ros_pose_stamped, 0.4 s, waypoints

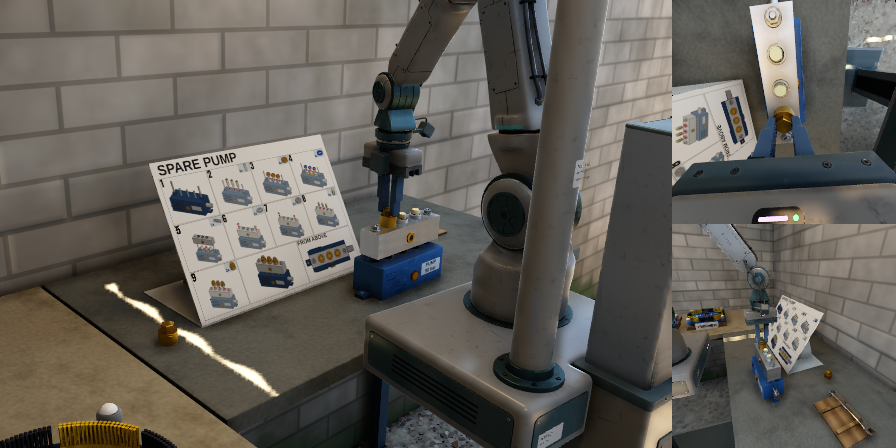R 415 -48 171, 0 0 -100, -99 -10 0, 19. Base. Camera -537 845 587, 74 -59 -33, -61 -79 4
pose: {position: {x: 0.4145, y: -0.0478, z: 0.1715}, orientation: {x: 0.743, y: -0.670, z: 0.001, w: 0.002}}
gripper: {position: 0.0191}
base: {forward: 0.0000, left: 0.0000, turn_left: 0.000}

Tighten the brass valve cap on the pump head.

pose: {position: {x: 0.4145, y: -0.0476, z: 0.1713}, orientation: {x: 0.333, y: -0.943, z: 0.005, w: 0.000}}
gripper: {position: 0.0091}
